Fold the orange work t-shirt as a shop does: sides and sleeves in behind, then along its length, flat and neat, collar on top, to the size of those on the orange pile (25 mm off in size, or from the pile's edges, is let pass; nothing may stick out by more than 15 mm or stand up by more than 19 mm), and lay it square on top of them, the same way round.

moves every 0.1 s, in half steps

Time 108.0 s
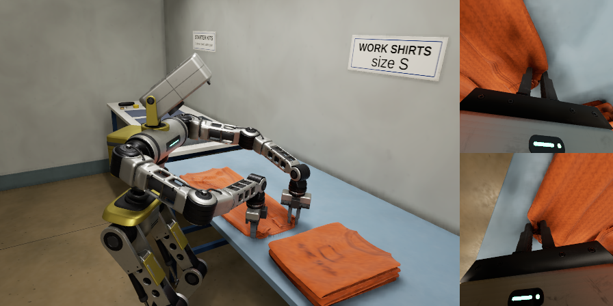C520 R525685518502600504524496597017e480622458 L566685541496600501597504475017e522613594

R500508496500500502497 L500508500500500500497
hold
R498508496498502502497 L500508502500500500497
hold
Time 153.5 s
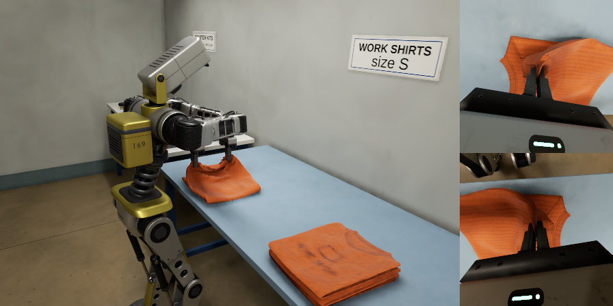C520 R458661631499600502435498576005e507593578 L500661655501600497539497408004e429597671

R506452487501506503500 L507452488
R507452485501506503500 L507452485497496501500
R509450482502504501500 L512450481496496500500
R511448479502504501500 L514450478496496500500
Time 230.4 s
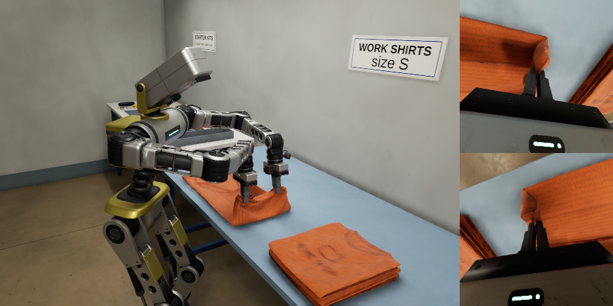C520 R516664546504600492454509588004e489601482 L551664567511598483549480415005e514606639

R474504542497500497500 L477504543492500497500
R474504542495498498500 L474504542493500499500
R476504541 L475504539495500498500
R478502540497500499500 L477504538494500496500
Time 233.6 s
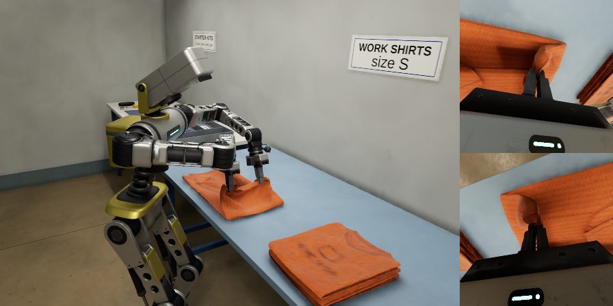C520 R502666571508598485452517586004e493602508 L537665592518594470550465420005e486602667

R502500489500504500500 L505498483500504500500 B500500513
R504500486500504500500 L506498481500504500500 B500500514
R504500486500504500500 L506500481500504500500 B500500514
R504500486500506500500 L508502480500506500500 B500500515
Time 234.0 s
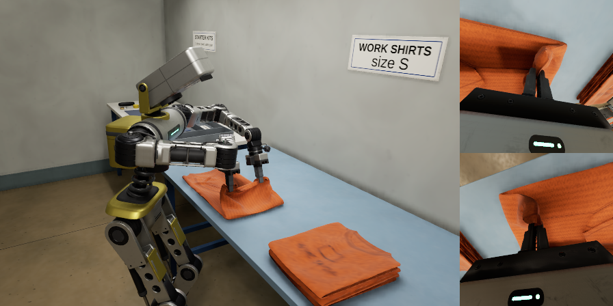C520 R502666571508599485451517585004e496602508 L537665593518594471550466421005e485604667

R503500484500506500500 L508500479500506500500 B500500516
R503500482500506500500 L508500477500506500500 B500500516
R503500482500506500500 L507500475500506500500 B500500517
R503500482500506500500 L508500475500506500500 B500500518
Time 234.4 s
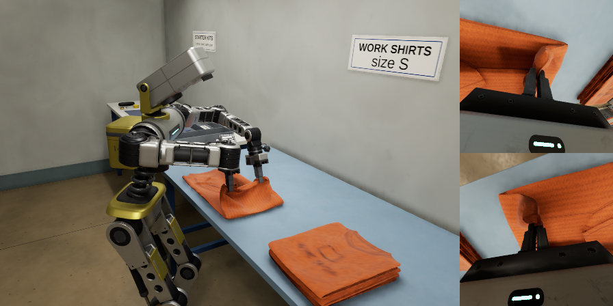C520 R502666572508599485451517585004e498602508 L536665594518594471551466421005e484605667

R504500482500506500500 L508500475499506498500e524500481 B500500519
R504500483498506499500 L510500473500506498500 B500500519
R506500480498508500500 L510500471500506500500 B500500519
R506500478500508500500 L510500471498508500500 B500500520
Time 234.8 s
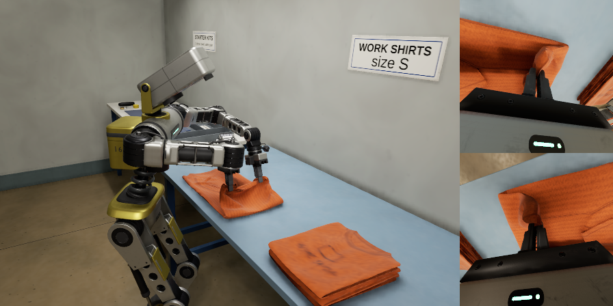C520 R502666572509598485450517585004e502602509 L536665594518594471551466421005e482606667

R504500479500506500500 L510498469498508500500 B500500521
R504500479500506500500 L511498470500506500500 B500500521
R504500477500508500500 L511500468500508500500 B500500522
R507500477500510500500e503508477 L511500468500508500500 B500500522
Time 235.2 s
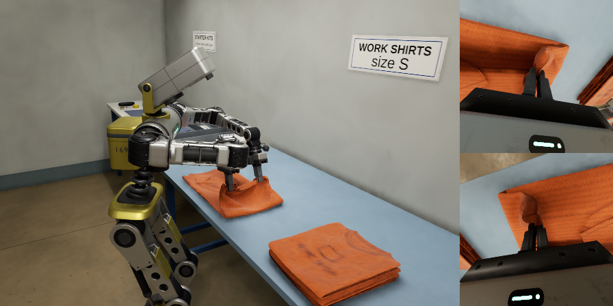C520 R502666573509599485449517585004e505602510 L536665595518594471552466421005e480608666

R505500477500508500500 L512500466500508500500 B500500523
R505500477500508500500 L512500466500508500500 B500500523
R506500475498508500500 L513500467500508498500 B500500523
R506500475498508500500 L513500465500508498500 B500500524
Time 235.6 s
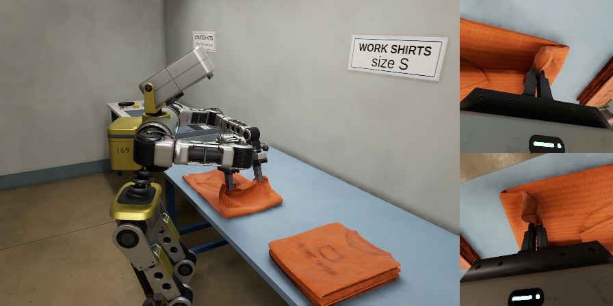C520 R502666573509598485449517584004e509602511 L536665596519594471552466422005e478609666

R506500474500510500500 L512500463500510500500 B500500524
R505500474500510500500 L512500463500510500500 B500500524
R505500474500510500500 L513500464498508500500 B500500524
R506500474500508500500 L514500464498508500500 B500500525
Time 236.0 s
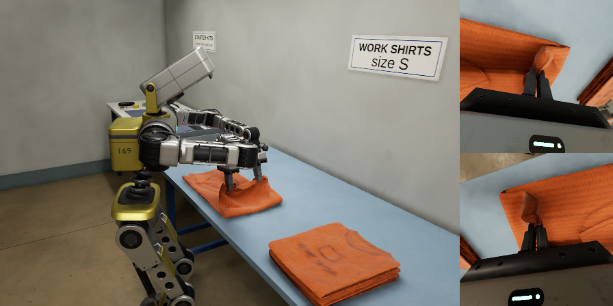C520 R502666574509599486449517584004e513602512 L535665596519594471553466422005e476610664

R508500474500508500500 L514498462500510500500 B500500525
R507500474498510500500 L513498462500510500500 B500500525
R505500474498510500500 L514500463500508500500 B500500525
R506500472500510500500 L513500463500508498500 B500500525
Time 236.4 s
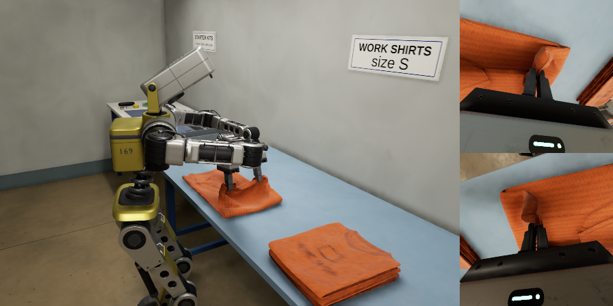C520 R501666574509598485448517584004e517602514 L535665597519594471553466422005e473611663

R508500473500510500500 L514500461500510498500e526498474 B500500525
R507500473500510500500 L515500459500510500500e529498471 B500500525
R506500472500510500500 L515500462500510500500e528498471 B500500525
R506500473500508500500 L514500464500510500500 B500500525
